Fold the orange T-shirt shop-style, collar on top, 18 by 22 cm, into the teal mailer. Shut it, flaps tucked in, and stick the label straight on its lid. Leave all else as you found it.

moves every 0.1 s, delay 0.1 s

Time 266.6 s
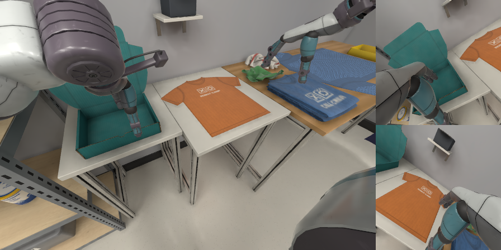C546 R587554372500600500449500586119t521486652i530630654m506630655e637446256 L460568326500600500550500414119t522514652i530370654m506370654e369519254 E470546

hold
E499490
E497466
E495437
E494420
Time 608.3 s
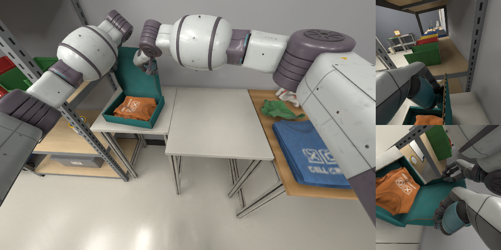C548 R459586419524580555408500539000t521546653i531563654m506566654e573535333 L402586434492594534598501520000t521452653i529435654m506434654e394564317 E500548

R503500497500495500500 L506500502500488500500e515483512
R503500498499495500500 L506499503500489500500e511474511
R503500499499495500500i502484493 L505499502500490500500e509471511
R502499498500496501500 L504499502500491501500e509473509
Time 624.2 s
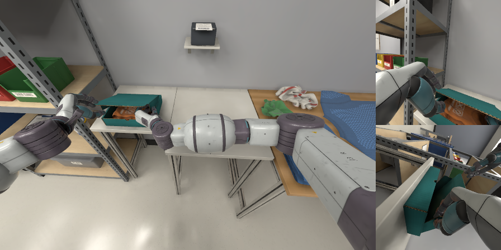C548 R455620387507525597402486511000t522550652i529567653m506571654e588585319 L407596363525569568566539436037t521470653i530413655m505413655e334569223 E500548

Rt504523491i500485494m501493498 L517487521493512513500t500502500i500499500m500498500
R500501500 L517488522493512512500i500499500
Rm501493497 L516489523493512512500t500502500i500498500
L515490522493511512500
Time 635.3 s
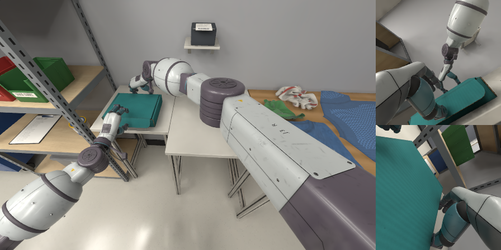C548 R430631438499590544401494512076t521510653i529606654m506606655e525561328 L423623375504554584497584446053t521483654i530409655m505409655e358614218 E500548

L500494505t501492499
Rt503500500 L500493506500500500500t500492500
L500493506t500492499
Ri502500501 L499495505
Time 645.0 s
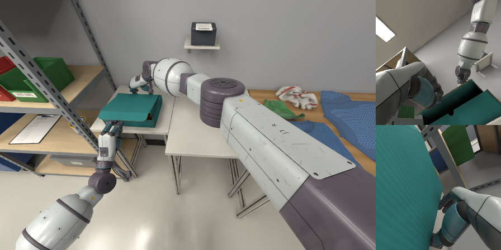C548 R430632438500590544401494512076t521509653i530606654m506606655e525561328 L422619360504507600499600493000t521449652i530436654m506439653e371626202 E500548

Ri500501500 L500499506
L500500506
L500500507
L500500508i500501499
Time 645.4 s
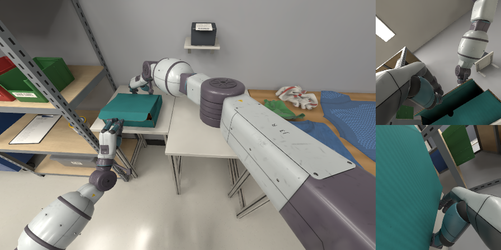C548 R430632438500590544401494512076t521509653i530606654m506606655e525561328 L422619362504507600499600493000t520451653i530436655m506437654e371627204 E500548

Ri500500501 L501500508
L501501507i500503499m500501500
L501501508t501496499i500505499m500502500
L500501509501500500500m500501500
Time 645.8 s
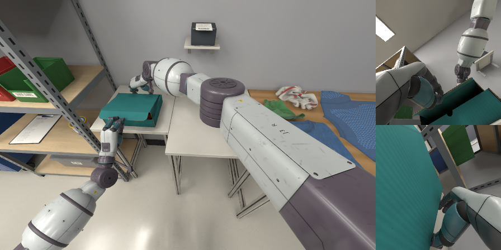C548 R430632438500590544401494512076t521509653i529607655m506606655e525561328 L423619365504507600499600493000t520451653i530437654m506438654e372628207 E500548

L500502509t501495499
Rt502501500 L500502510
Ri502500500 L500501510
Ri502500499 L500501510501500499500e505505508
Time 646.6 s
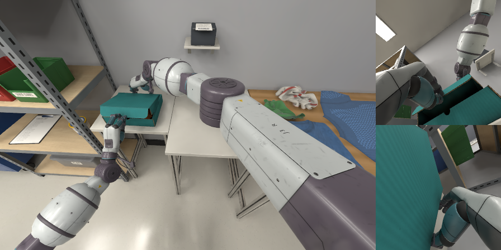C548 R431631439500590544401494512075t520510653i529606654m506606655e525561328 L423620371504505600500600495000t520452653i530439654m506438654e374630212 E500548

Ri503500500 L500500511e503502510
L500499511501500500500e503502510
Rt504499500 L500500511e503502510
Ri502500501 L501500510i499502499m500500499e502502509
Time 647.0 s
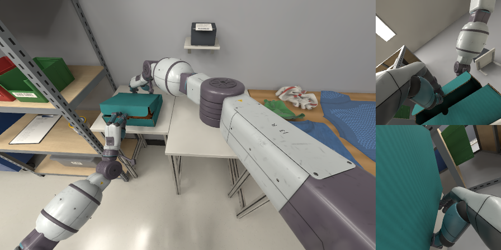C548 R431631439500590544401494512075t521510653i530606654m506606655e525561328 L423620374504504600500600496000t520452653i530438654m506438654e375630215 E500548

L500499510t502493498e502501509
L500500509500501500500t502492498i499503498e502501507
L500500508i500504498m500501500e502501507
L500500507t503491497
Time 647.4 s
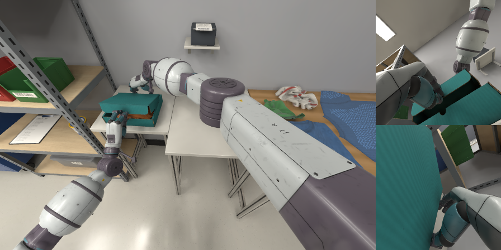C548 R431631439499590544401493512076t522510653i530607655m506606655e525561328 L423619377505504600500600496000t520450653i529438654m506437653e375631218 E500548

L500500506t503491497i500505498m500502500
Ri501499500 Lt503490497i499506498m500502499
L500501503500499500500t503490497
Lt503489496i499507497m500502499
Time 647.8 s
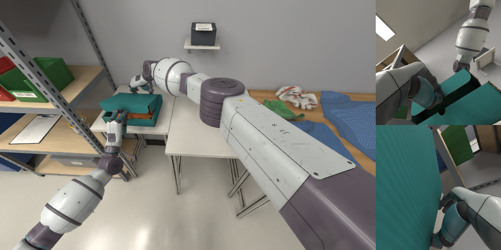C548 R431631439499590544401493512076t522510653i530606655m506606655e525561328 L423619378505504600500600496000t520449652i530437654m506438653e376631220 E500548

Lt503488496i500508497m500503499
Lt503487495i500509496
Lt502494498i500504499m500501500
L500500502498500501500t502500500i500500499m500499501
L500500502495500501500t501501500i500499500
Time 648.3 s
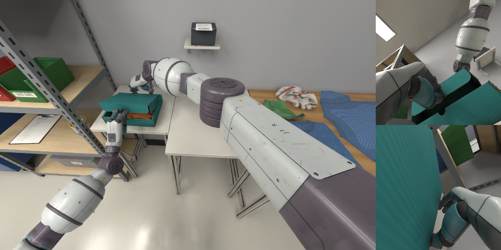C548 R431631438499590544401493512076t522509653i530606655m506606655e525561328 L423619378504503600500600497000t520449652i530437654m506438654e376631220 E500548

Rt503500501i501500499 L500499502492500500500m500499500
L500498501489500500500
L500497501487500501500i500501500
L500498501486499501500
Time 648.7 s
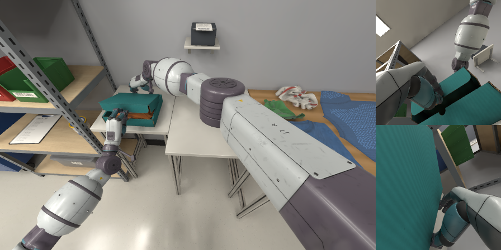C548 R431631438499590544401494512076t522509654i530606654m506606655e525561328 L423619378505513599500599487000t520451652i530436654m506437654e376631217 E500548

L500498501486499500500
L500498501487500500500t501498500
Rt502501500i501501501 L499497501490500501500e520513494
L500498500492500501500e495497501
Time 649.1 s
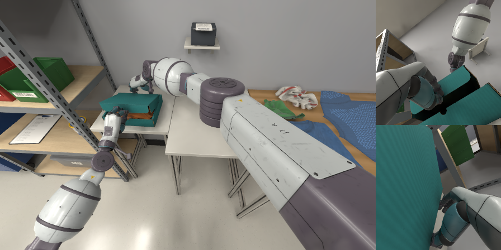C548 R431631438500590544401494512076t522509654i530606654m506606655e525561328 L423619378504533594499595467000t520451653i530437654m506437654e387639211 E500548

Rt502501499 L500500501491500500500t502498499e467479508
L499501502490500500500
L499502502490500501500
Rt502500500 L499504502491499501500
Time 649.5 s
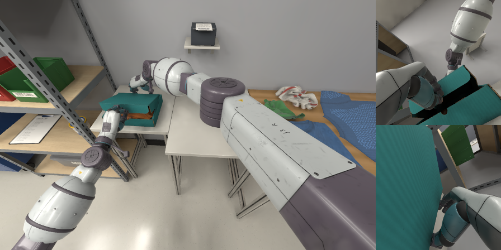C548 R431631438500590544401494512076t522510653i530607655m506606655e525561328 L423618378505544590498590456000t520451652i530437654m506437654e377632213 E500548

Ri501500500 L499504501492499501500
L498504501493499501500
Ri501499500 L498503502494500501500
L498504502495500500500
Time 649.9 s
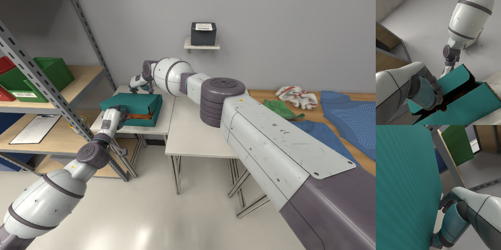C548 R430631438499590544401493512076t522510653i530606655m506606655e525561328 L424620378504554584497584446000t520451652i530437654m506437654e364621218 E500548

Rt502499501
hold
hold
hold
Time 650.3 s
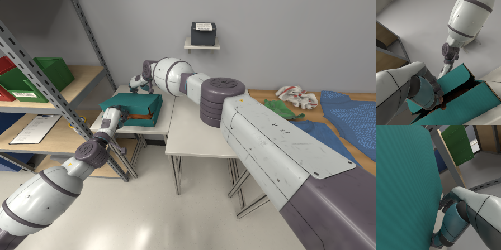C548 R430631438499590544401494512076t521509654i530606655m506606655e525561328 L423620378505557582497582443000t520451652i530437654m506437654e360617220 E500548

L499501500
Rt502501500 L499501499
L499500497
L498499495
L498498494e495494496
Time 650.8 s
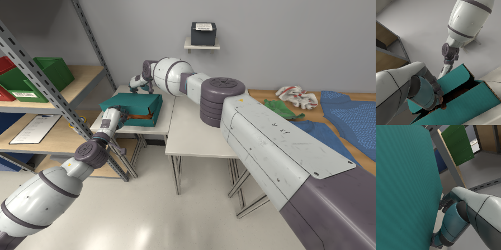C548 R430631438499590544401494512076t521509654i530606655m506606655e525561328 L424620377504557582497582443000t520451652i530438654m506437654e360616219 E500548

L498498493t501498499e495494496
L499498493e495494496
Ri501500500 L499497493
Rt502501499 L499495493
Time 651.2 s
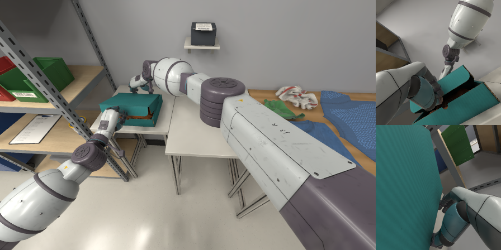C548 R430631438499590544401494512076t521509654i530606655m506606655e525561328 L423619373504557582497582443000t520451652i530437654m506437654e358614217 E500548

L498494492
L499494492
Rt501500500 L499494492
L499495494
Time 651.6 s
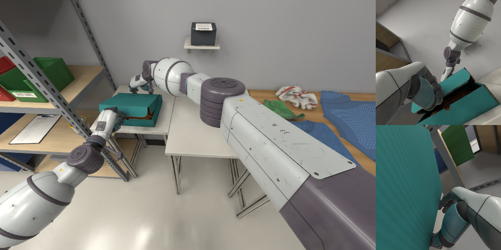C548 R430631438499590544401494512075t522510653i530606655m506606655e525561328 L423617370504557582497582443000t520451652i530437654m506437654e356612214 E500548

L500495495
Rt501500501 L500496498t501501500i500497500m500497500
L500497500t501506501i500489502m500491501
L499497502t501509501i500488501m500488501
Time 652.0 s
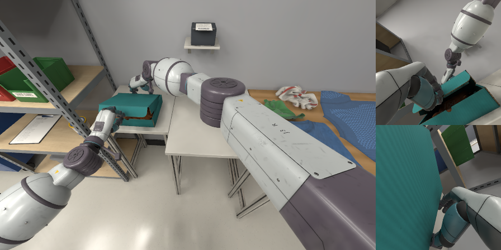C548 R430631438499590544401494512076t522510653i530606655m506606655e525561328 L423615368504557582497582443000t520451652i530436654m506436654e355610213 E500548

L500496502i500491500m500490501
L500495502499500500500m500495500
Rt500501500 L500494503t501500500i500500499m500500499
L500493503499500500500t500503501i500498500m500497500
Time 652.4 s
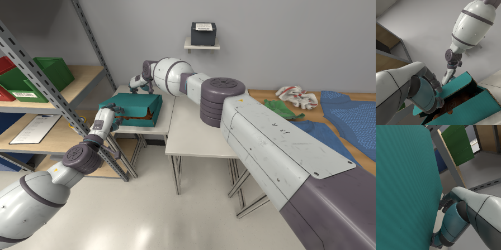C548 R430631438499590544401494512076t522510653i530606655m506606655e525561328 L423613369504558582497582442015t521460653i530424655m506424655e354609215 E500548

L501493503499500500500t500502500m500498500
L501492503t500505500i500495500m500495500
L500493503499500500500t500501500i500499500m500499500
L500493503499500500500t500503500i500497500m500497500
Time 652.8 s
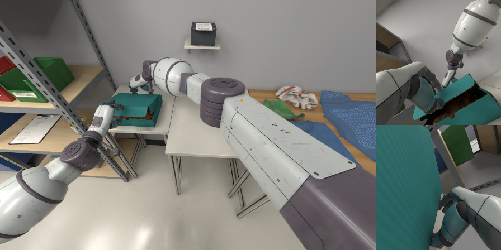C548 R430631438499590544401494512076t521510653i530606655m506606655e525561328 L423610370504559581497581441020t521462653i530422655m506422654e352606217 E500548

Ri500501500 L500494502499500500500
L500496502t500505500i500495500m500495500e495492506
Lt500507500i500493500m500493500e496494505
hold
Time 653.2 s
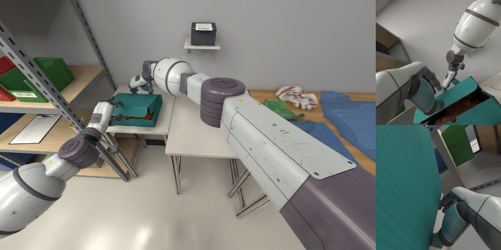C548 R430631438499590544401494512076t521510653i530606655m506606655e525561328 L423608371504560580497580440026t521466653i530419655m506418654e350603220 E500548

Rt501500500 L500500500
hold
Ri500499500
hold
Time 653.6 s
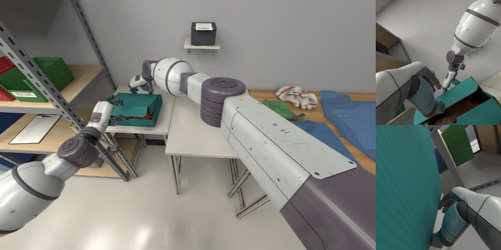C548 R430631438499590544401494512076t521510653i529606655m506606655e526560328 L423607371504560580497580440038t521471653i530413655m505413654e349602220 E500548

hold
hold
Ri501500500
Rt500499500 L500501501
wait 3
L500500501
L500501503
L500501505
